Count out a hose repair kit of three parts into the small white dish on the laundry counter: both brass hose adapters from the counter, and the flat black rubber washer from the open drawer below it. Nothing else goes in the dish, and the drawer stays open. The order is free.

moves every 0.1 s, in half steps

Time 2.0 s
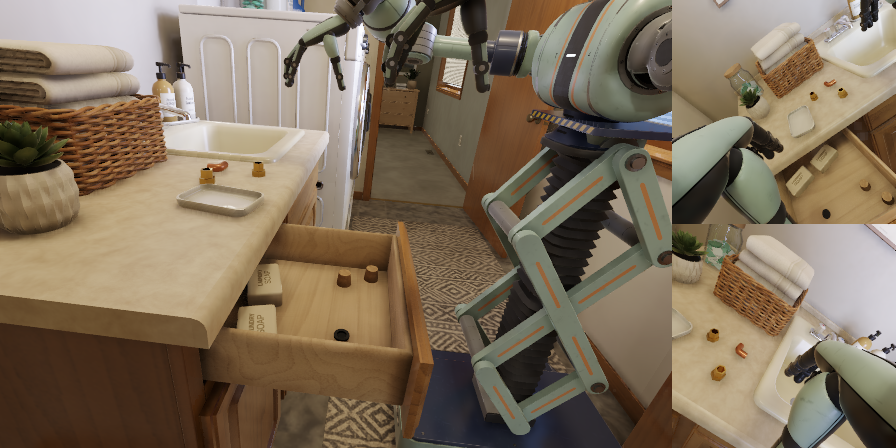C525 R494516454500600500401500510096t515488623i521606624m504606625r487607622e565489520 L537508370500600499599500489096t515512623i521394624m504394625r487393622e617464302

R504502500 L504502500
Lm500502500
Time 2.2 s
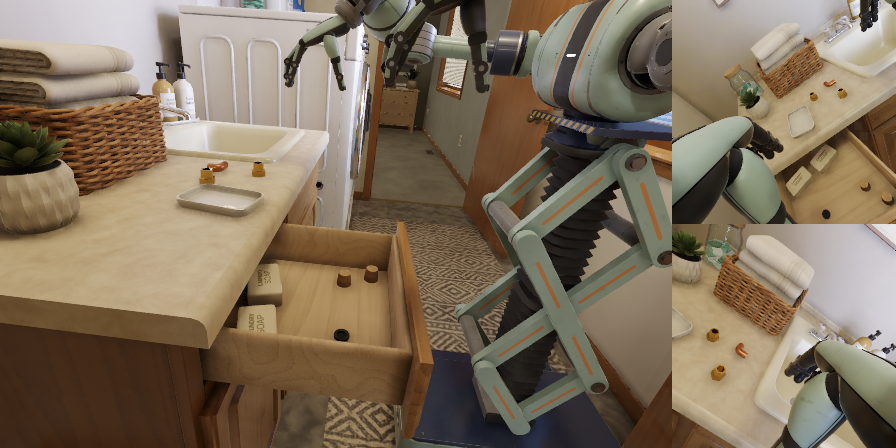C525 R494516454500600500401500510096t515488623i521606624m504606625r487607622e565489520 L537508371501600499599499489096t515512623i521394624m504394625r487393622e617464302

Li498500500m500519499r500511501
Li496500500m500544485r500542494
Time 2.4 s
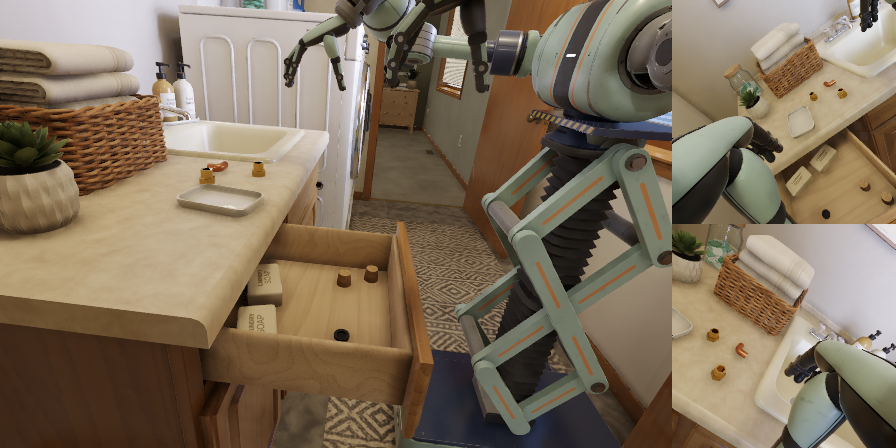C525 R494516454500600500401500510096t515488623i521606624m504606625r487607622e565489520 L537508371501600499599499489096t515512623i520394624m504407625r487401622e617464302

Li495500500m502554462r502563467
Lm502540457r503550448
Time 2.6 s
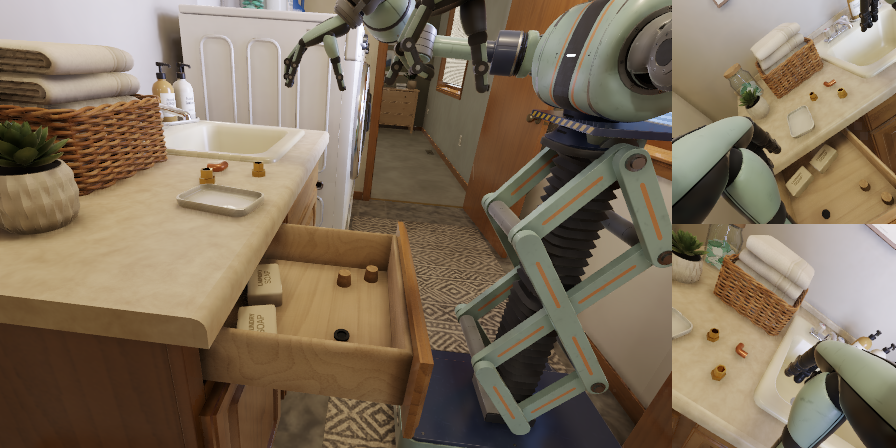C525 R494516454500600500401500510096t515488623i521606624m504606625r487607622e565489520 L537508371501600499599499489076t515512623i517395624m505448598r488451601e617464302

Li498500500m502517470r502522457
Lr501502478
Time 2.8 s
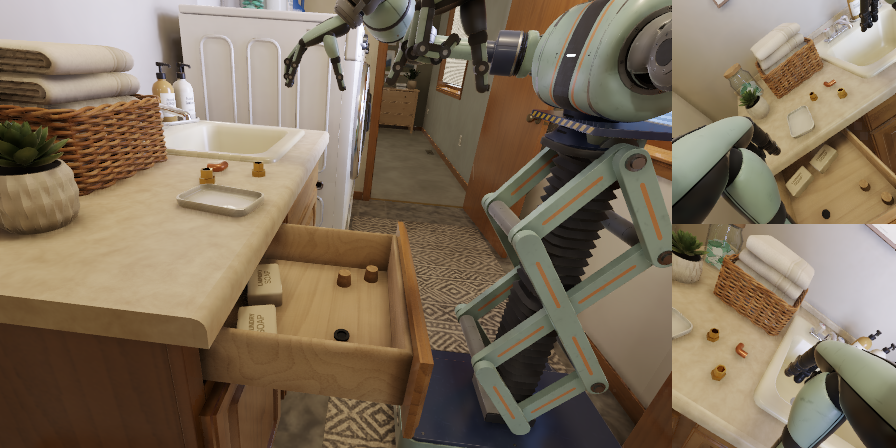C525 R494516454500600500401500510096t515488623i521606624m504606625r487607622e565489520 L537508371501600499599499489071t515512623i516395624m506456580r490460572e617464302

Lm500501494r500500492
L505502496i499500500m500500495r500500496
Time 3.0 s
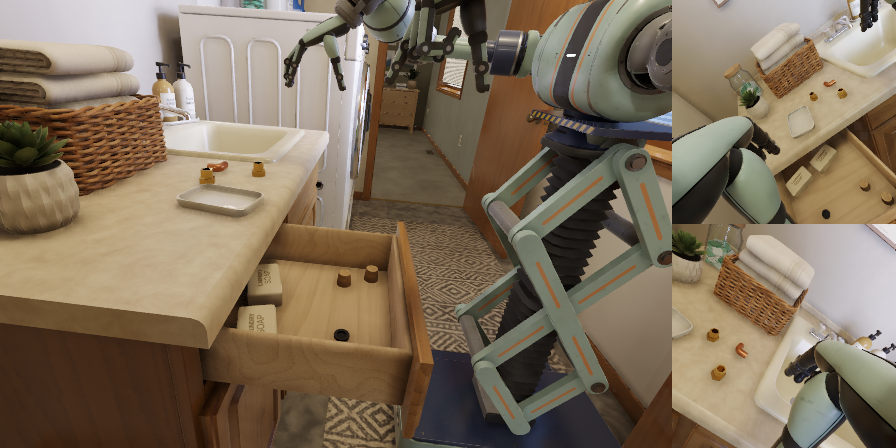C525 R494516454500600500401500510096t515488623i521606624m504606625r487607622e565489520 L537508371501600499599499489072t515512623i515395624m506457577r490460567e617464302

L508516489t500497501i500504501r500500498
L512540477500502500500t500493502i500507502
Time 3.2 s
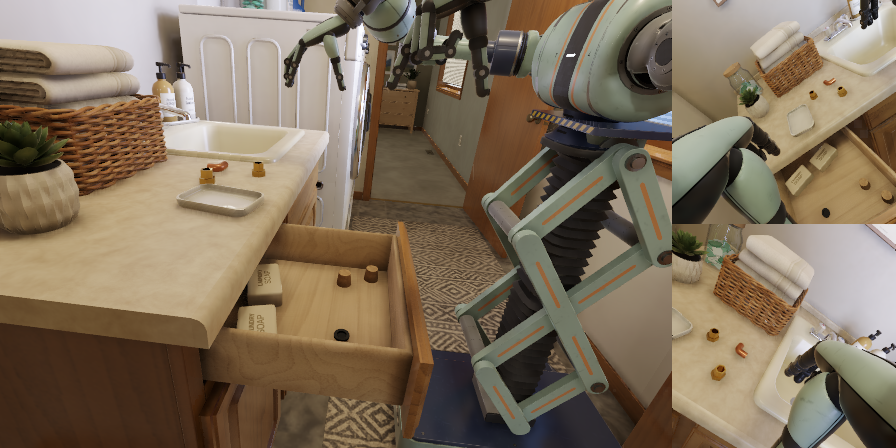C525 R494516454500600500401500510096t515488623i521606624m504606625r487607622e565489520 L538510369501600499599499489069t515511623i515398625m506457574r490460566e617466301

L516566463502504501500t500490501i500509501
L520584452503506499500t500489500i500510500
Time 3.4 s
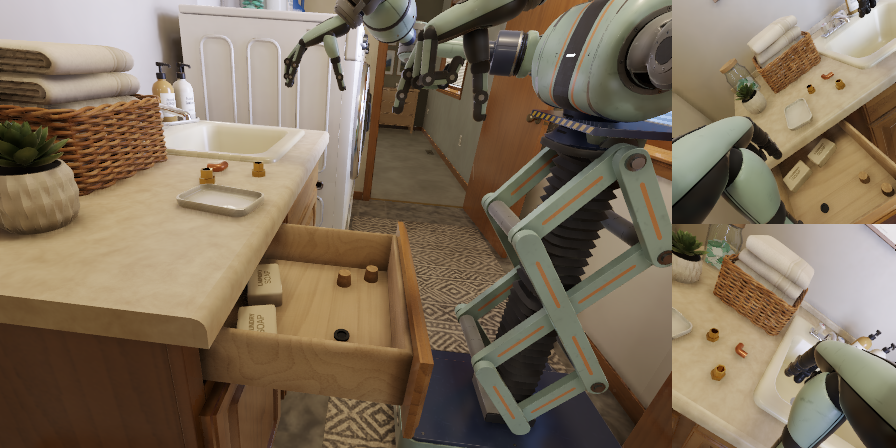C525 R494516454500600500401500510096t515488623i521606624m504606625r487607622e565489520 L539518365500600500599500487058t515503625i515404626m506457574r490460566e619477298

L513596450501506498500t500491499i500510496
L503604456501506498500t500491495i500510491e510604499
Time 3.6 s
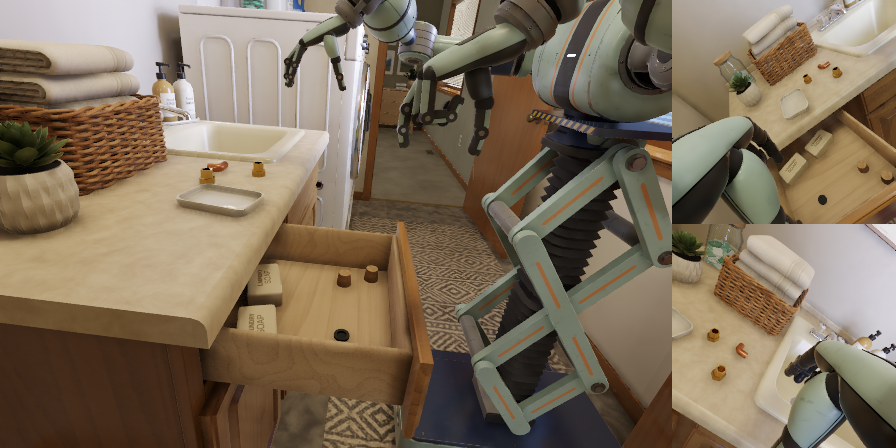C525 R494516454500600500401500510096t515488623i521606624m504606625r487607622e565489520 L539528360501600501599500485048t515497624i515412623m506457574r490460566e620498296

R504500502 L491604463503510499500t500490488i500509487
L477600471503514499500t501489484i501509486
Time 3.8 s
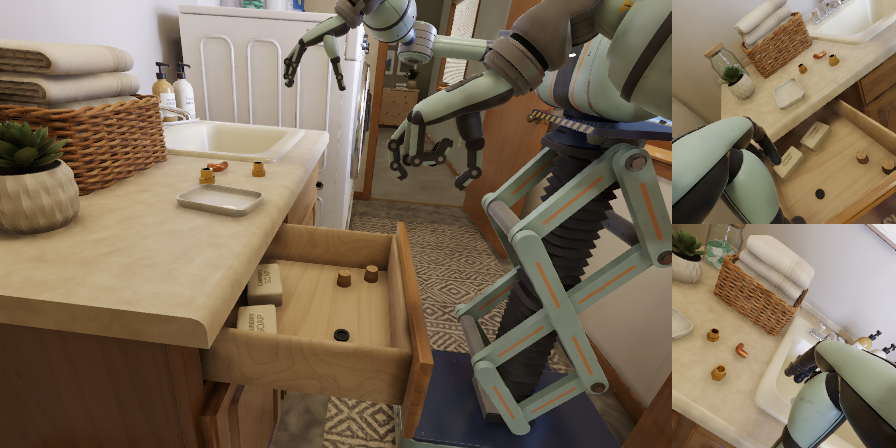C525 R494516454500600500401500510096t515488623i521606624m504606625r487607622e565489520 L537540357501600503598499481037t516490616i515419614m506457574r490460566e623511297

L474580481503514499500t500491487i501509491
L480554482503510499500t500494493i500504496e476402489
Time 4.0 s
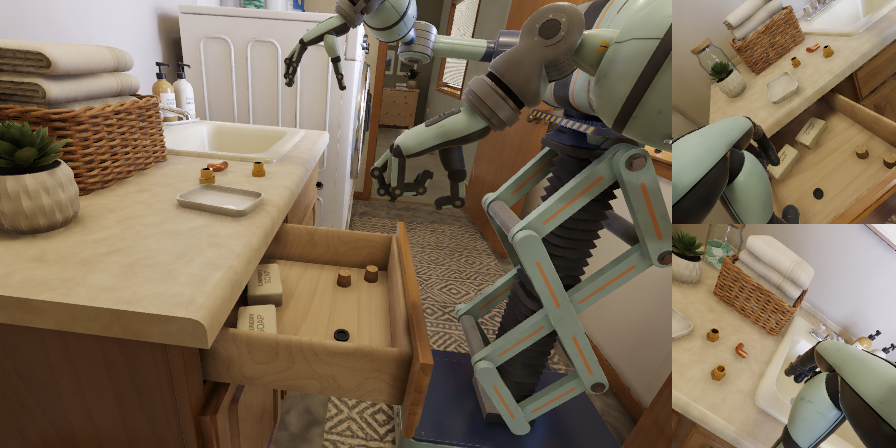C525 R494516454500600500401500510096t515488623i521606624m504606625r487607622e565489520 L533548355503600504597498476028t516484608i516424608m506457574r490460566e623510297

L483536486502506501500i500503499e462362495
L485530490502506501500t500496499i500502500e455364498
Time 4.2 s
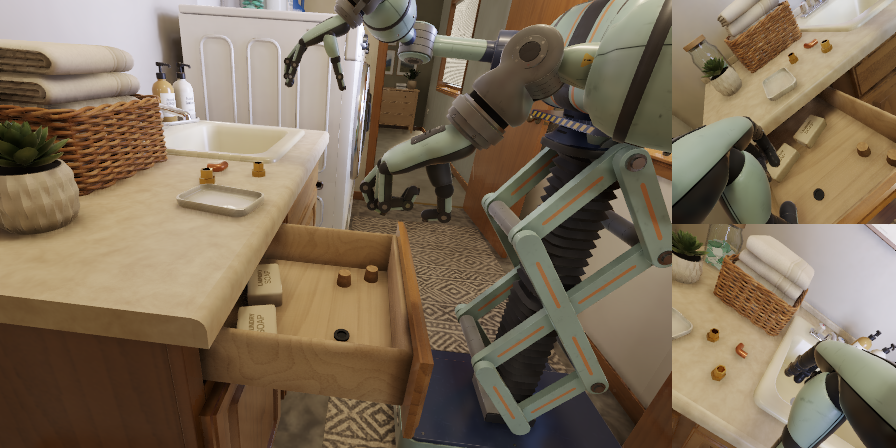C525 R494516454500600500401500510096t515488623i521606624m504606625r487607622e565489520 L530552355503600504597498474026t516482607i516425607m506457574r490460566e622502296

L462482498506504510500i500504499e440324517
L479532488504508502500t500499500i500501500e420326534
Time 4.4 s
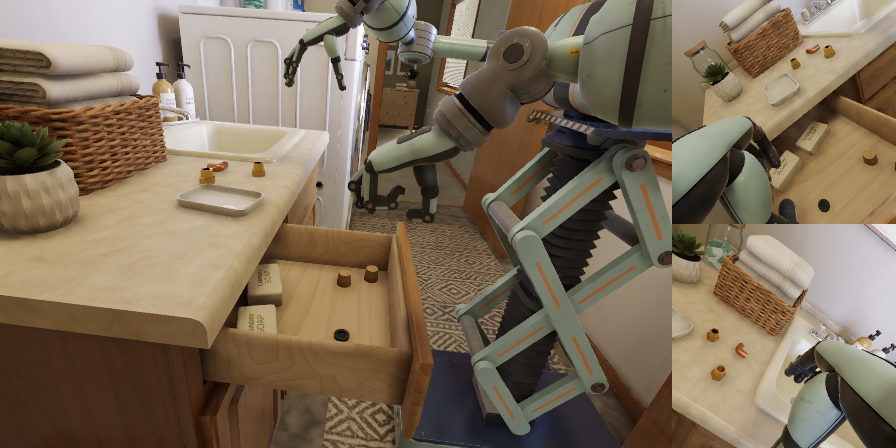C525 R494516454500600500401500510096t515488623i521606624m504606625r487607622e565489520 L524550355500600506596502472022t516480606i517427607m506457574r490460566e617489297

L474570486502512496500t500498500i500503500e392360555
L458576493504514497500t501501500i500499500e372416567
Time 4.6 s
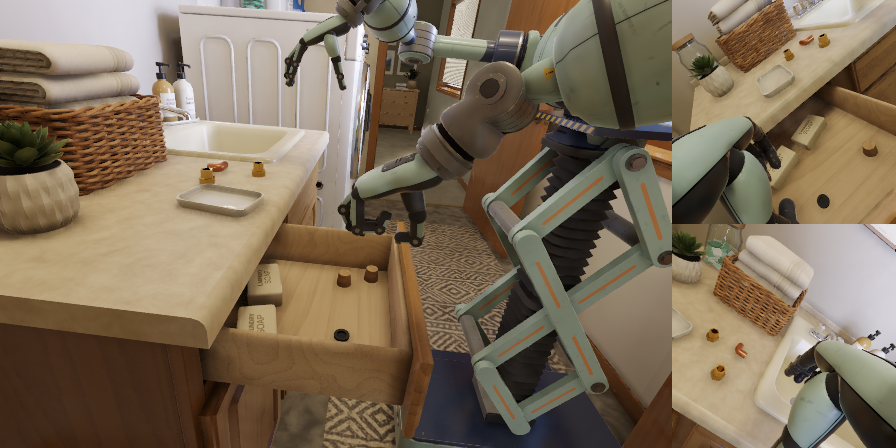C525 R495516454500600500401500510096t515488623i521606624m504606625r487607622e565489520 L522560354503600507594499467021t516479606i517428607m506457574r490460566e609475301

L447562501504516500500t501500500i500501500e383468559
L450556500504514500500i500499500e413518539
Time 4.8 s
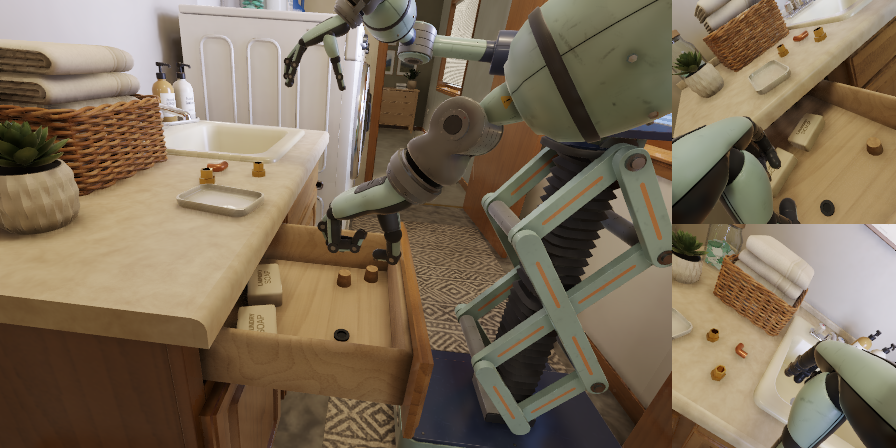C525 R494516454500600500401500510096t515488623i521606624m504606625r487607622e565489520 L515567354505600508592499461022t517480606i517428607m506457574r490460566e598471307

L470534500e445528522
L496512500504502502500e474516511
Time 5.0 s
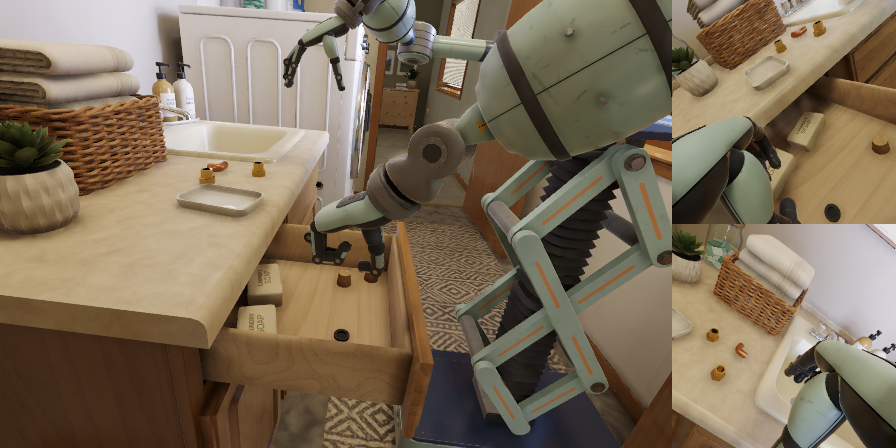C525 R494516454500600500401500510096t515488623i521606624m504606625r487607622e565489520 L512570354505599509591499459022t517479606i517428607m506457574r490460566e593473308

Le485506507
hold
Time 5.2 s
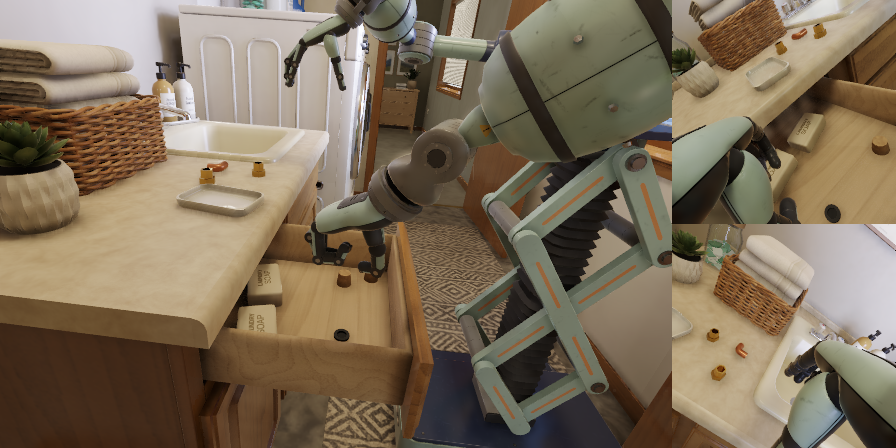C525 R495516454500600500401500510096t515488623i521606624m504606625r487607622e565489520 L512570354504599510591500459022t517479606i517427607m506457574r490460566e593473308

hold
L504500500
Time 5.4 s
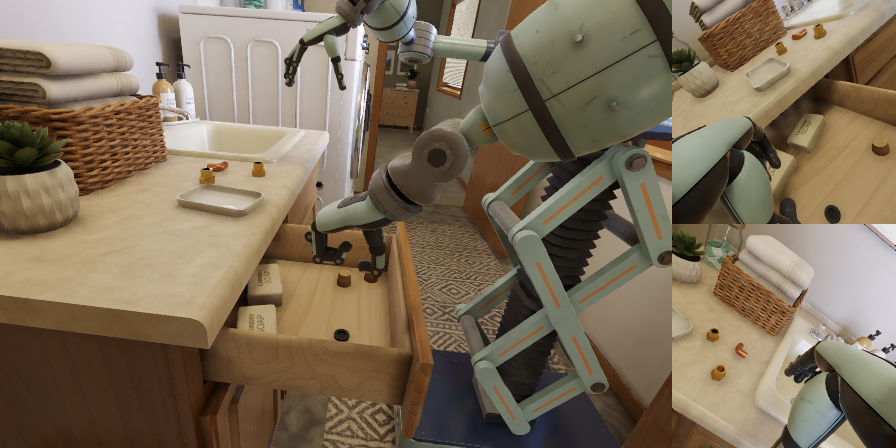C525 R494516454500600500401500510096t515488623i521606624m504606625r487607622e565489520 L512570354504599510591500459022t517479606i517427607m506457574r490460566e593473308

L507496492497498501500
L510492482496496503500e498506499
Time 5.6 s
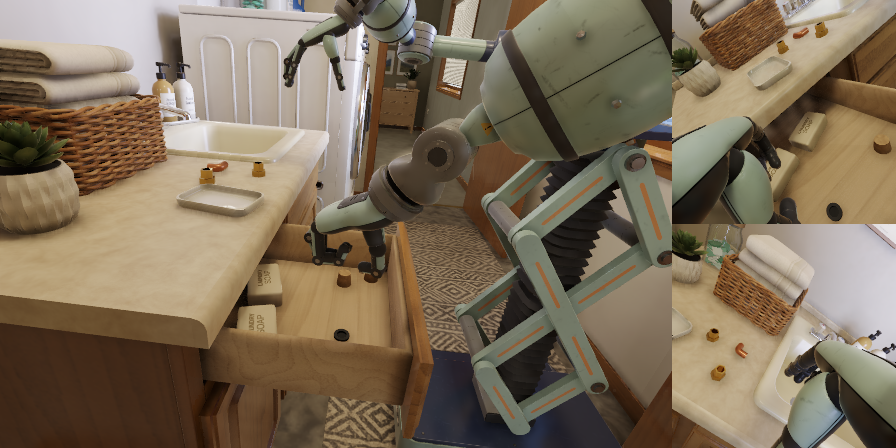C525 R494516454500600500401500510096t515488623i521606624m504606625r487607622e565489520 L512570353504599509591500460022t517479606i517427607m506457574r490460566e594473308

L511488472496496503500e509512491
L515488460496494500500e516516488
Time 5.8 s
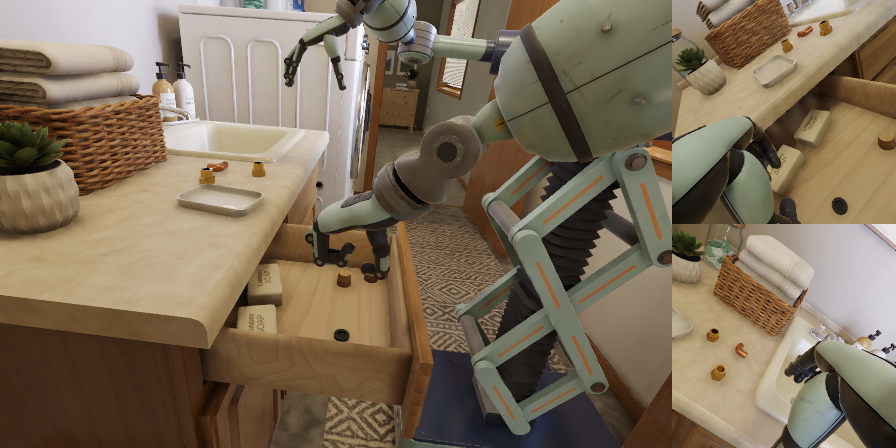C525 R494516454500600500401500510096t515488623i521606624m504606625r487607622e565489520 L513568349503600508592500461022t517479606i517427607m506457574r490460566e597474306

L514486453495494502500e517512489
L517484448495492502500e523512487
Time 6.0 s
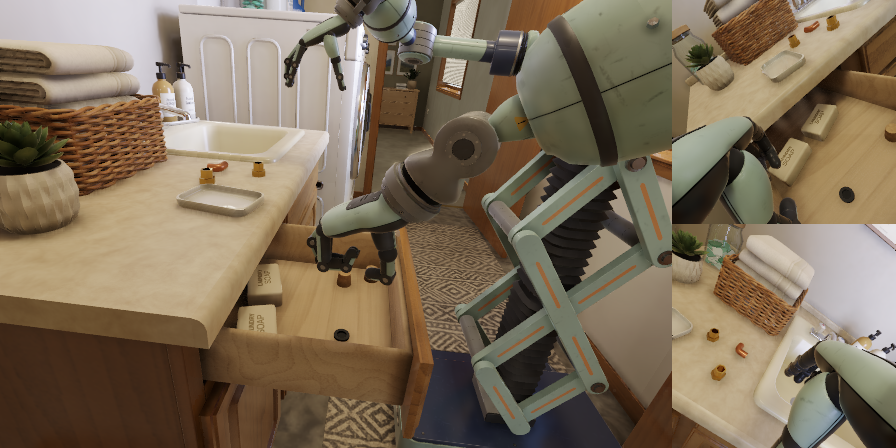C525 R494516454500600500401500510096t515488623i521606624m504606625r487607622e565489520 L514567343502600506593500463022t517479606i517427607m506457574r490460566e601476304

L524484444495492502500
L529488443496492500500
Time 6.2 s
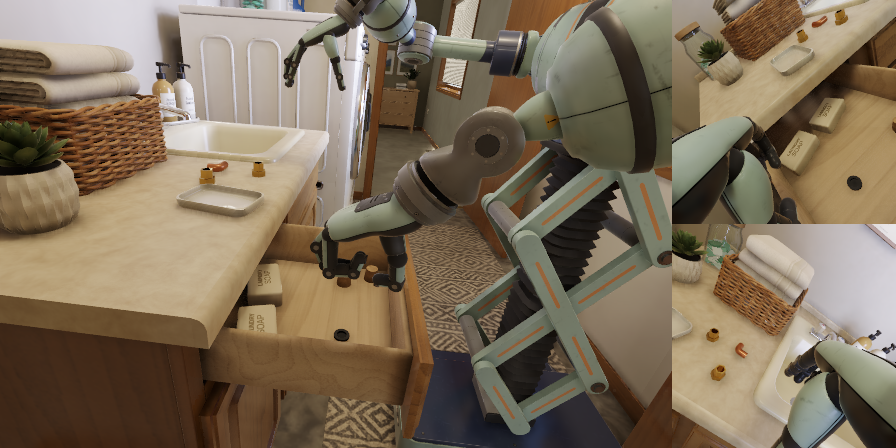C525 R494516454500600500401500510096t515488623i521606624m504606625r487607622e565489520 L516565337502600505594500466022t517479606i517427607m506457574r490460566e607479301

L532490445496492498500e534534484
L535496449496492498500e541556484
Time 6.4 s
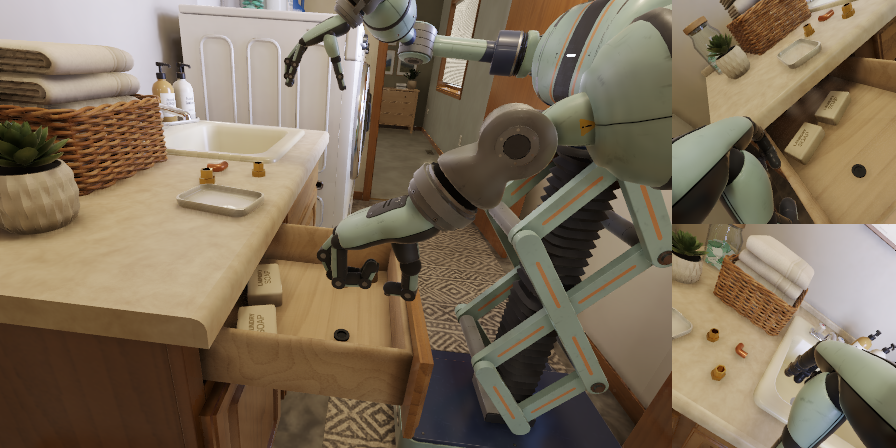C525 R494516454500600500401500510096t515488623i521606624m504606625r487607622e565489520 L518564331502600504595499469022t517479606i517427607m506457574r490460566e614486298

R503502499 L535502457498492499500
L535508469501494498500
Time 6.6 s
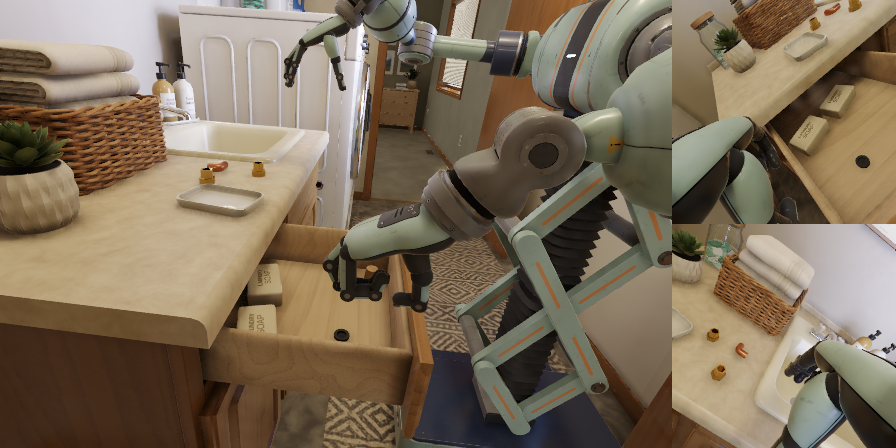C525 R494516454500600500401500510096t515488623i521606624m504606625r487607622e565489520 L520565327502600503596499472022t517479606i517427607m506457574r490460566e621498296

L535512482502496496500
L533518498502498496500e499510502
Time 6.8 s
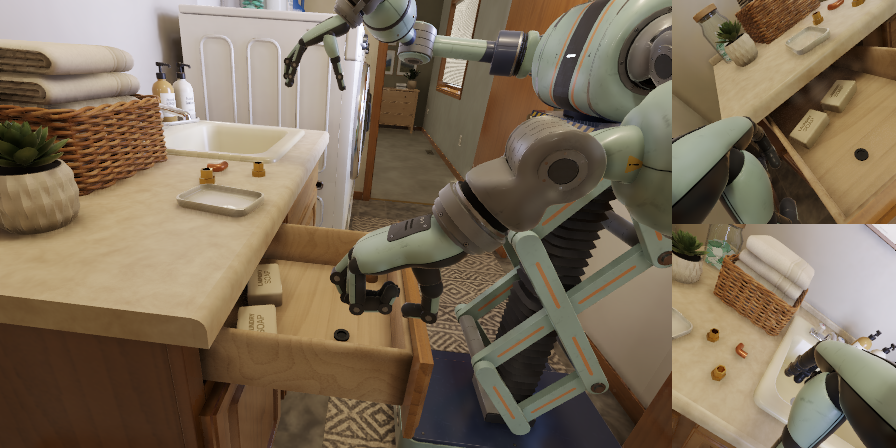C525 R494516454500600500401500510096t515488623i521606624m504606625r487607622e565489520 L522567325503600504596498474022t517479606i517427607m506457574r490460566e625506296

L524520511503500499500e493524505
L514522519504502497500e483522507
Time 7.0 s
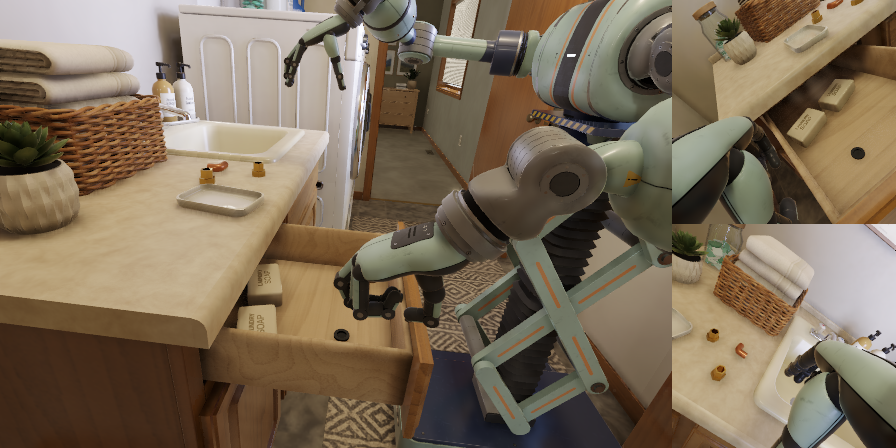C525 R494516454500600500401500510096t515488623i521606624m504606625r487607622e565489520 L523569327503600505597498474022t517479606i517427607m506457574r490460566e626511297

L509524530504504497500e471532511
L499518538504504500500e468546517
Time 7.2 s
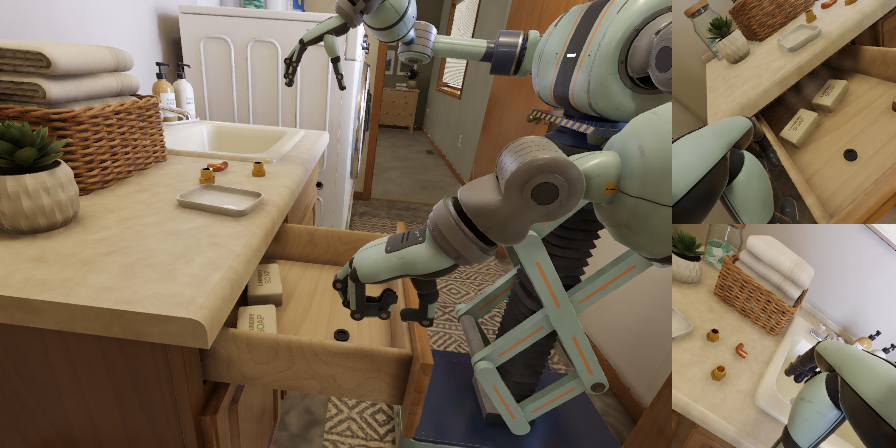C525 R494516454500600500401500510096t515488623i521606624m504606625r487607622e565489520 L522571330504600507596498472022t517479606i517427607m506457574r490460566e625513298

L493516551504506500500e461564525
L485510556504508500500e455576532
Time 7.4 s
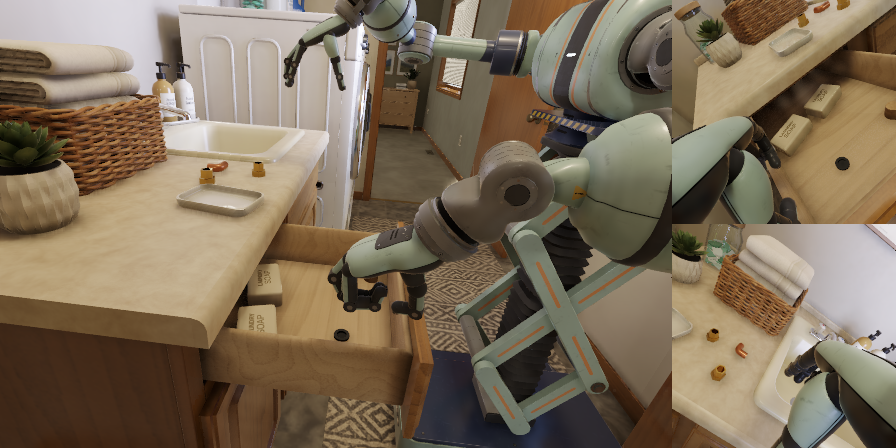C525 R494516454500600500401500510096t515488623i521606624m504606625r487607622e565489520 L521573336505600508595498470022t517479606i517427607m506457574r490460566e623517299

L482504558504508502500e449580538
L481500556504508502500e448572540
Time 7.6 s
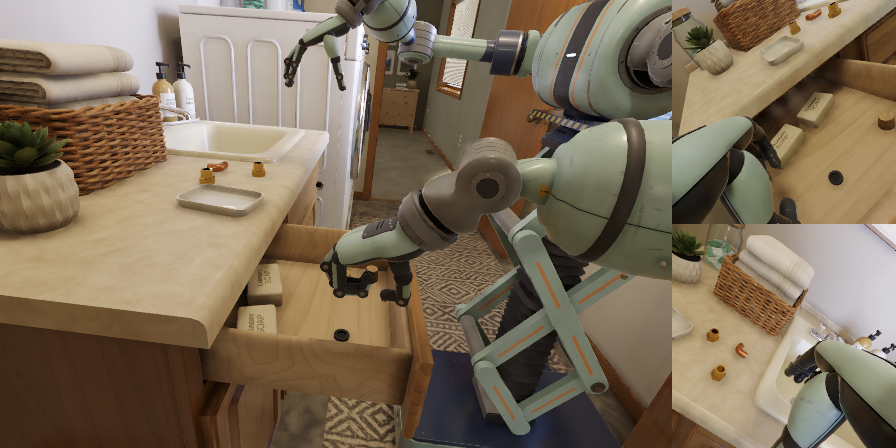C525 R494516454500600500401500510096t515488623i521606624m504606625r487607622e565489520 L518573342505599509594498467022t517479606i517427607m506457574r490460566e619524302

L482498554502510501500e448562540
L484494550501510503500e449550538
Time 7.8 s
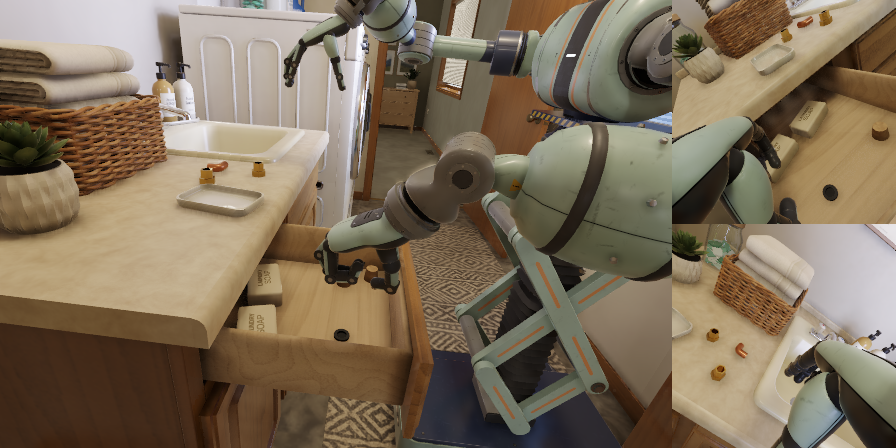C525 R494516454500600500401500510096t515488623i521606624m504606625r487607622e565489520 L516573348505599509593499463022t517479606i517427607m506457574r490460566e615529305

L488494543501508503500e453540536
L491494534e457532533
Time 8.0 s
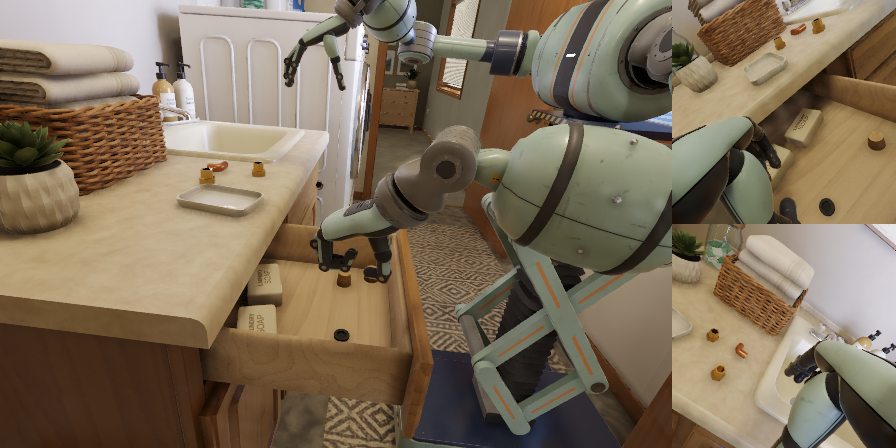C525 R494516454500600500401500510096t515488623i521606624m504606625r487607622e565489520 L514572353505599509592499461022t517479606i517427607m506457574r490460566e612533308

L493494526502504501500e461526529
L498498517
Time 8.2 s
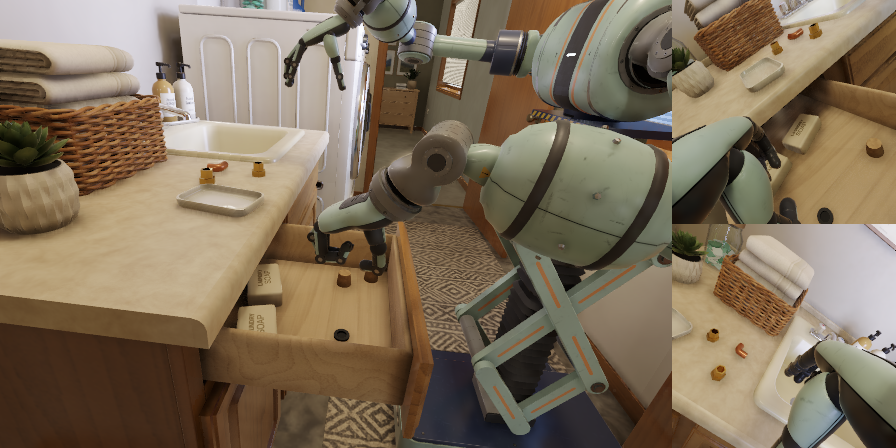C525 R494516454500600500401500510096t515488623i521606624m504606625r487607622e565489520 L513571355505599510591500460022t517479606i517427607m506457574r490460566e610535310

hold
L504500500499500502500
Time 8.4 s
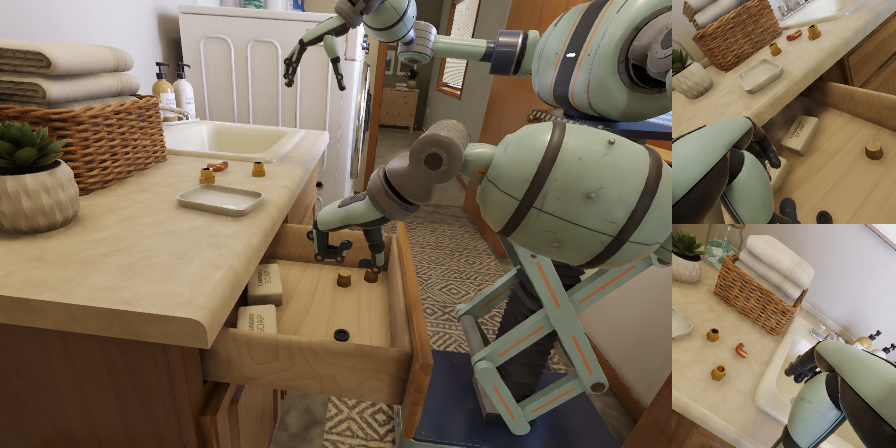C525 R494516454500600500401500510096t515488623i521606624m504606625r487607622e565489520 L513571356505599510591500459022t517479606i517427607m506457574r490460566e610535310

hold
hold
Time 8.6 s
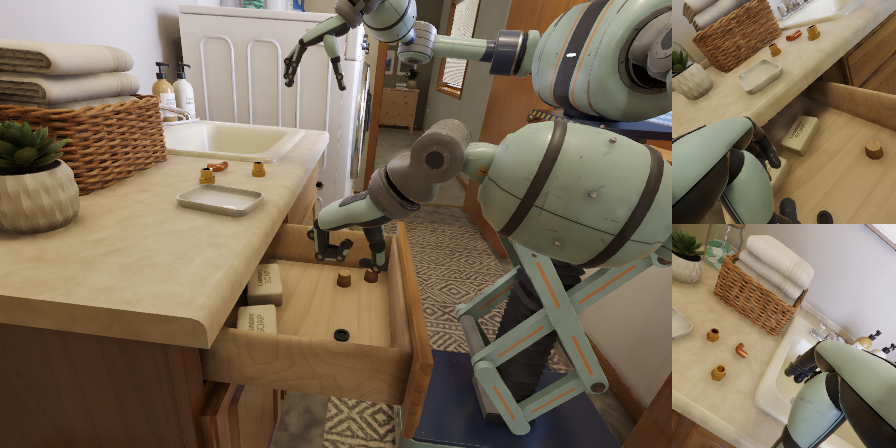C525 R494516454500600500401500510096t515488623i521606624m504606625r487607622e565489520 L513571356504599509591500459022t517479606i517427607m506457574r490460566e610535310

hold
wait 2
L506504497
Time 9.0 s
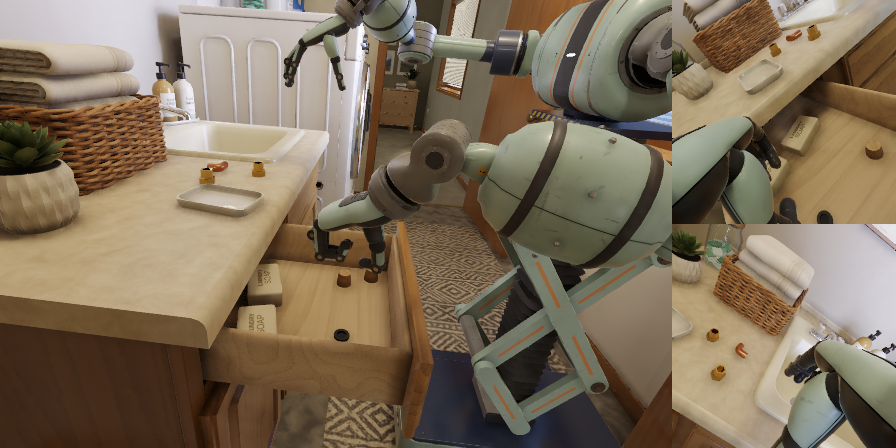C525 R494516454500600500401500510096t515488623i521606624m504606625r487607622e565489520 L513571356504599509591500459022t517479606i517427607m506457574r490460566e610535310

hold
hold
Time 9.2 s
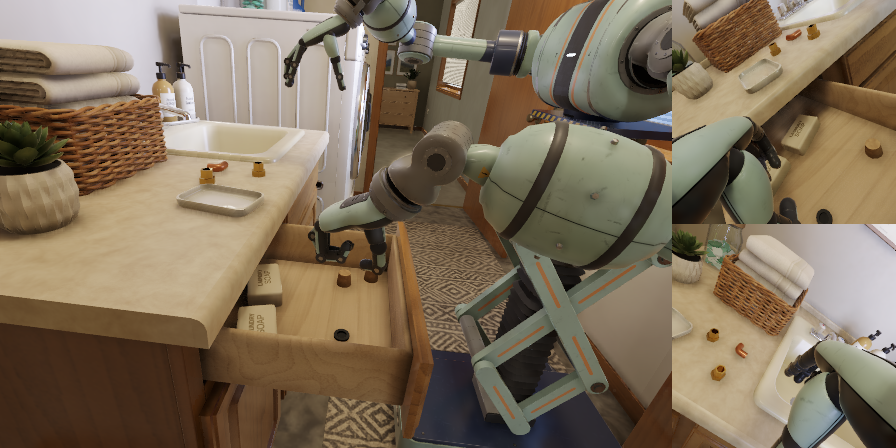C525 R494516454500600500401500510096t515488623i521606624m504606625r487607622e565489520 L513571356504599509591500459022t517479606i517427607m506457574r490460566e610535310

hold
L505530498
